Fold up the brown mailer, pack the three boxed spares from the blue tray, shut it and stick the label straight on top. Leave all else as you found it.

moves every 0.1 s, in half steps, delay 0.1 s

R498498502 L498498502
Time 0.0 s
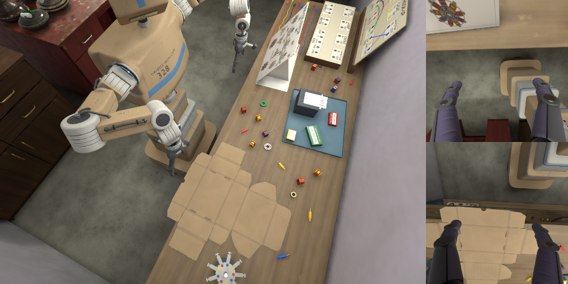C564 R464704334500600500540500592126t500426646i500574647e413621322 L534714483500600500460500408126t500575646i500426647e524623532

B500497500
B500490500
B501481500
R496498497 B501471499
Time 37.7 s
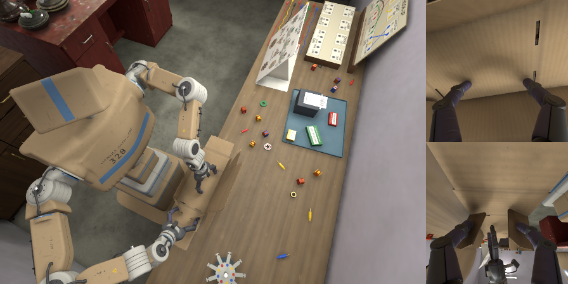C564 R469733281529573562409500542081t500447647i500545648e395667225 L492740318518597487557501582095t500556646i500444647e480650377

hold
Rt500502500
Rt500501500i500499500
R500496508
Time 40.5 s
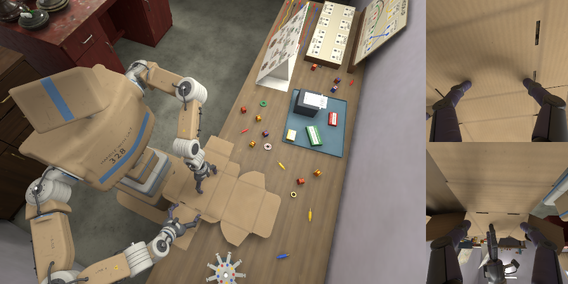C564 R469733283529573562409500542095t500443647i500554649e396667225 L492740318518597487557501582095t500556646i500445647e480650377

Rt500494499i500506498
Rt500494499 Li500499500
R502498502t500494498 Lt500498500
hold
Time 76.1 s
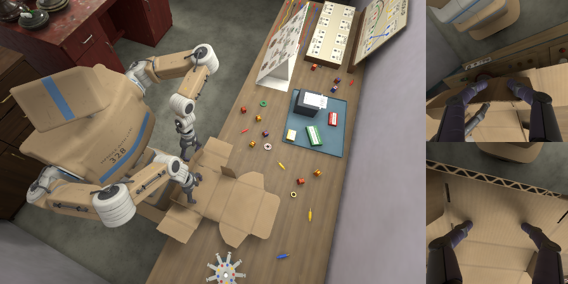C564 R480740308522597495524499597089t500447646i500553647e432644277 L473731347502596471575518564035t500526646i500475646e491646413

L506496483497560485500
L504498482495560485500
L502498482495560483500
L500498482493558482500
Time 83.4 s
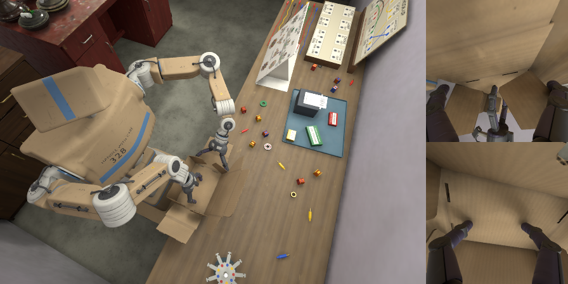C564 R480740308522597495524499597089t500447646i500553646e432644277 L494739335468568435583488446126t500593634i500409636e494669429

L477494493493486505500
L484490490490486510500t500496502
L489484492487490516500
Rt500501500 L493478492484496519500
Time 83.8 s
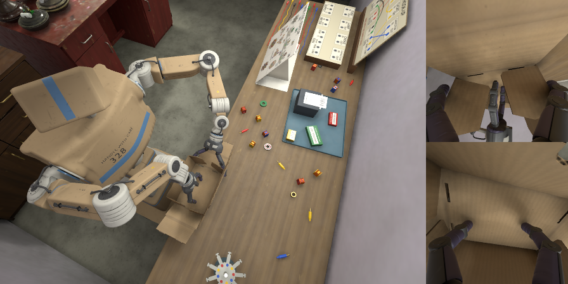C564 R480740308522597495524499597089t500447646i500553646e432644277 L490737334472563428589489456126t500591635i500409636e493672435

L497474493481498521500
L499476494482500519500t500499501i500499499
L497480495483500515500t500498501i500504502e496514507
L497480495483500513500t500495503i500510506
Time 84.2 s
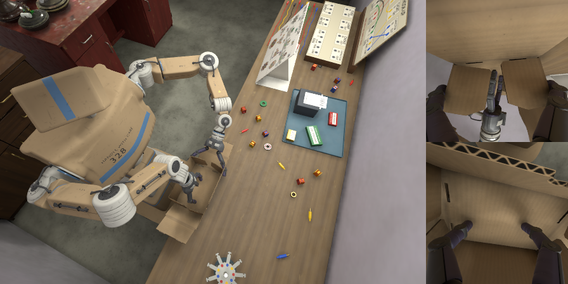C564 R480740308522597495524499597089t500447646i500553646e432644277 L490733333465549420591497458126t500590636i500407634e492676438

L497480495485500511500t500493504i500513507
L499484496490500508500t500496502i500508504
L496490497493500505500t500497502i500502501
L496494497495500503500t500499501i500498499
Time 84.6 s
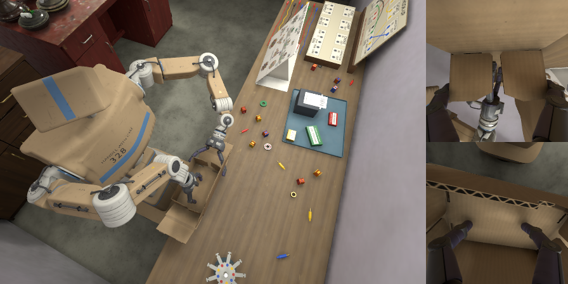C564 R480740308522597495524499597089t500447646i500553646e432644277 L490729332462539416591500458126t500587637i500416639e491678439

Rt500502501 Li500497498
Lt500500501i500497498
Li500497499
Ri500499502 Li500498499
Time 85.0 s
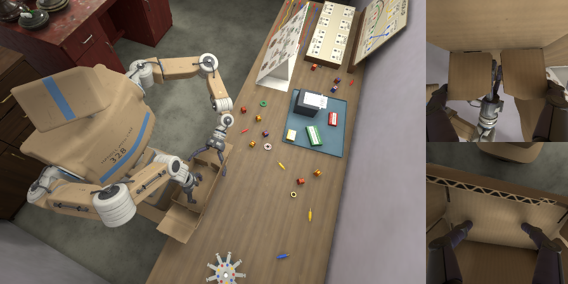C564 R480740308522597495524499597089t500447646i500553646e432644277 L490729332461537416591500458126t500588637i500412637e491679439

Lt500499500
Lt500499500
R496508499t500509500i500491501
R495492497t500512500i500488500
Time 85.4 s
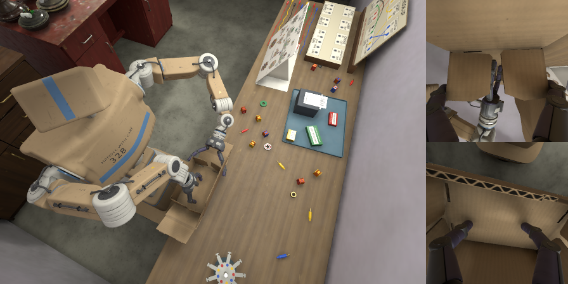C564 R480740308522597495524499597089t500447646i500553647e432644277 L490729332461538416591500459126t500589637i500410636e491679439

R491468494i500489500
R488430491t500506500i500489500
R483406482500502500500t500503500i500490500
R478404467504506501500t500503500i500495500
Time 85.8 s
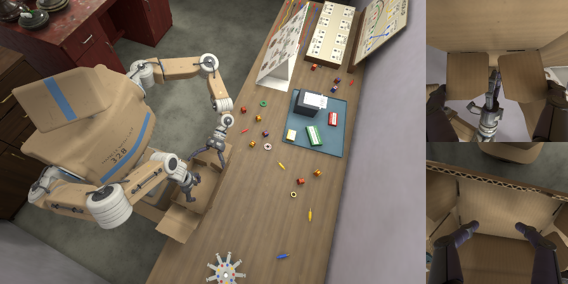C564 R479731307522597495524500597065t500459646i500540647e430640276 L490729332461538416591500458126t500589637i500410636e491679440

R472414447508512502500t500504500i500495500e454448447
R463426423512516502500t500505500
R455438405516518501500t500502499i500497499
R447456391520516500500t500511498i500482496
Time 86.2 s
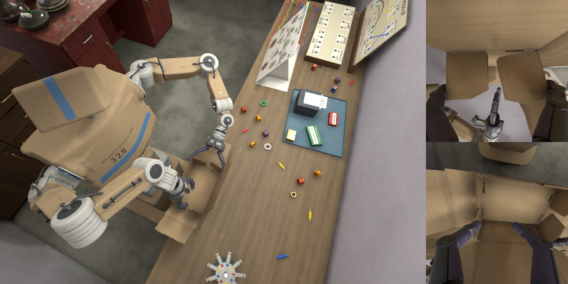C564 R473714295521598499533494594054t500464646i500534647e420629265 L490729332461538416591500458126t500589637i500409635e491679439

R443470384525510499500t500503499i500496499 Lt500500501i500500501
R437484379529502498500t500500501i500503501e387528376
R434494378532498494500t500496501e374542388
R433500380532498492500
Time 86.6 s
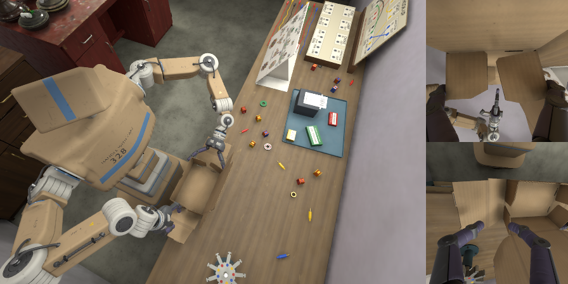C564 R461709272523596516537476590046t500467646i500530646e399631239 L490729332461538416591500458126t500590637i500408635e491679440

R436506386536502493500
R441516410540512496500
R446530438545526501500
R450542463552538505500
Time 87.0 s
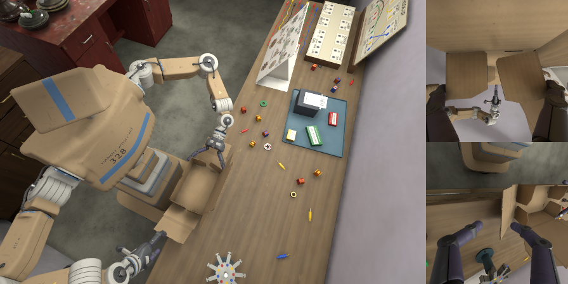C564 R449711251529587540539451578050t500466646i500533647e374644223 L490729332461538416591500458126t500590637i500408635e491679440

R453550480558546508500
R454554486560550508500
R455558491560550506500
R462562498558548504500
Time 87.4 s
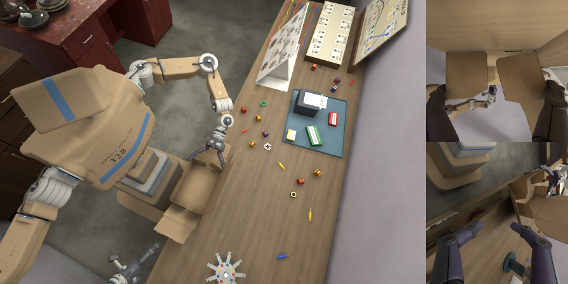C564 R439722247542568560562430536051t500466646i500533647e357660218 L490729332461538416591500458126t500590637i500408635e491679440

R468572506561546502500
R480576516557542500500
R488580526554540497500
R498568538544532497500
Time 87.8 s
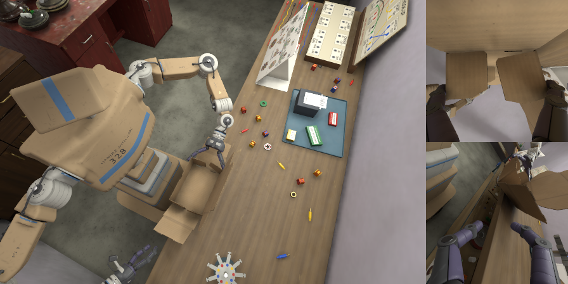C564 R435737248561541567566427484051t500466646i500533647e345671220 L490729332461538416591500458126t500590637i500408635e491679439

R508548549533522497500e533544497
R525520554
R538492553501500494500
R549462541488488491500
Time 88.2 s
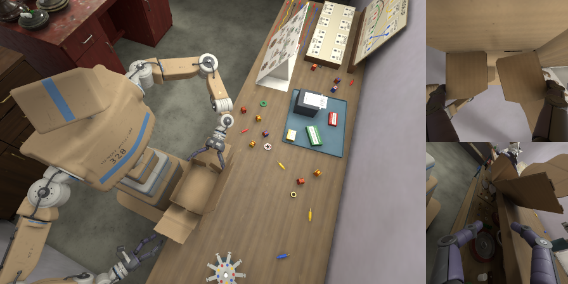C564 R438745257571527565562431462051t500466646i500533647e350679220 L490729332461538416591500458126t500590637i500408635e491679439

R554446528480480490500
R555438511474476488500
R554436507470472486500
R554434505467468483500
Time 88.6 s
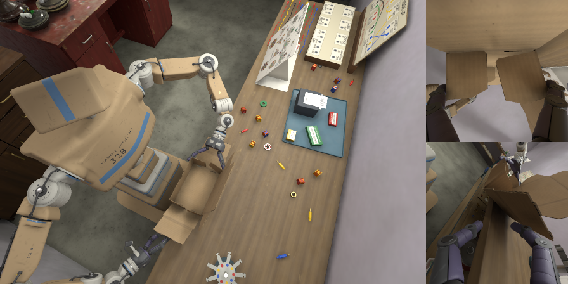C564 R449734262563532570560422482051t500466646i500533647e355676218 L490729332461538416591500458126t500590637i500408635e491679439

R555436509462466484500
R554438517456462485500e577446502
R548444526452462484500e580436507
R542448535450462483500
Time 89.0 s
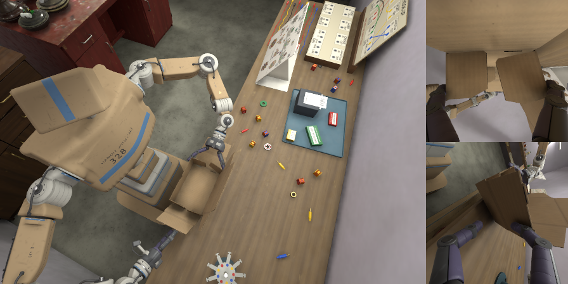C564 R459723264549546574550415519051t500466646i500533647e367668218 L490729332461538416591500458126t500590637i500408635e491679439

R535456540452466486500
R525466536461474492500 Lt500499500i500503501
R517478526471482494500i500501500
R509486514484490497500
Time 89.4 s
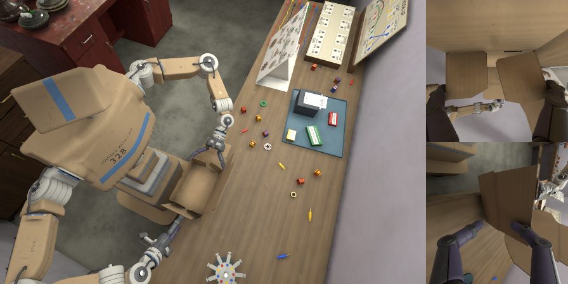C564 R466716271538564567535423554050t500466646i500533647e381655221 L490729332461538416591500458126t500590637i500408635e491679440

hold
hold
R498498502i500502499
hold
hold
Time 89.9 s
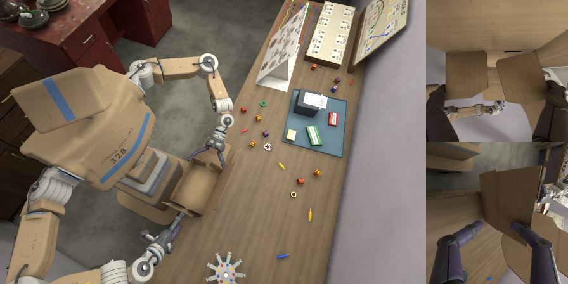C564 R467715272537566565533425558050t500466646i500533646e384652222 L490729332461538416591500458126t500590636i500409635e491679440

R498498502i500502500
Ri500502501
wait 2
R498498502 Lt500497501i500504502
Lt500493504i500511506
Lt500487506i500520509
Lt500485507i500524510
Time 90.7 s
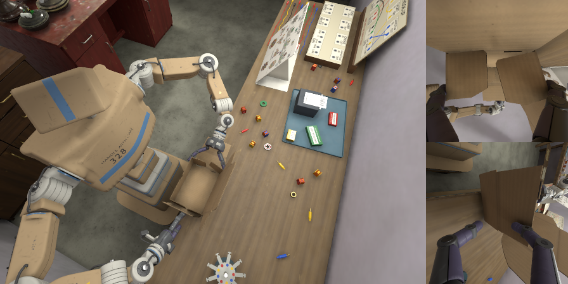C564 R467715272537566565533425558052t500466646i500534647e384653222 L490729332461538416591500458126t500588637i500411636e491679440

hold
Lt500491504i500516506
Ri500500501 Lt500480509i500525510
Li500525509
